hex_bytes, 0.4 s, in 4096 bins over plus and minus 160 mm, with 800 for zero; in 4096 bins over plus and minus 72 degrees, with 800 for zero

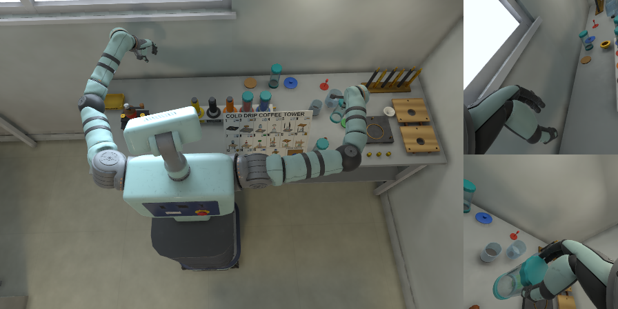R 496 1123 742, 1 100 0, 46 0 89, 53, tips 13 6 105, 18 72 105, 3 72 105. L -379 1060 949, 0 100 0, -53 0 -85, 40, tips 13 -13 105, 18 -66 105, 4 -65 105. Base. Camera 1419, -1 92 40, 100 1 0

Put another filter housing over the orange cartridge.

D318165EE8087F861B87A800800800800800800800800800800800800800800800806800800800800800800800800800800800800
